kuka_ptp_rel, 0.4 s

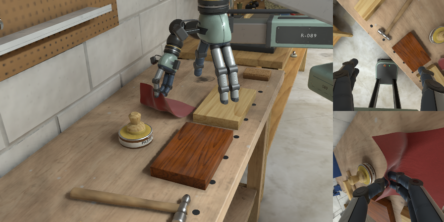R joints 40 88 189 35 -79 102, 635 -482 78, 49 33 -81, -67 -45 -59, 0, tips 0 -6 146, 12 6 147, -12 6 147. L joints -16 113 267 0 -113 106, 659 -6 314, 0 0 -100, 0 -100 0, 126, tips 0 75 145, 12 -74 147, -12 -74 147. Torso joints 664. Camera 969 612 615, -28 -84 -47, -94 34 -5

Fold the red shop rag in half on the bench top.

R: PTP_REL {A1 7.60, A2 -5.49, A3 -8.0, A4 17.47, A5 -1.11, A6 -12.44}
